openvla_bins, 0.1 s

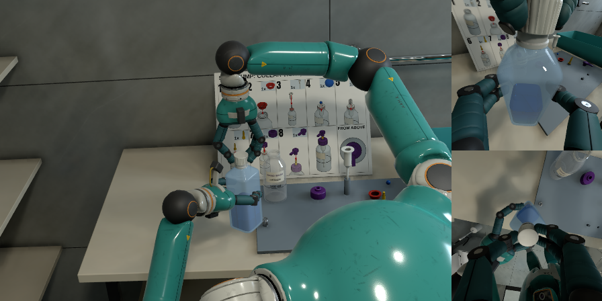R 32 12 1516, 8 87 48, 97 -18 18, 23, tips 0 -20 145, 12 20 146, -12 20 146. L 41 93 1564, 58 -10 81, 81 22 -55, 56, tips 0 38 145, 12 -35 146, -12 -35 146. Base. Camera 1768, -7 -88 -48

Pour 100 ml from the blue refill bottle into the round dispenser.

128 127 128 128 128 128 18 128 125 130 128 130 130 128 130 129 128 128 128 128 128 128 83 128 128 128 128 128 128 128 128 128 128 128 128
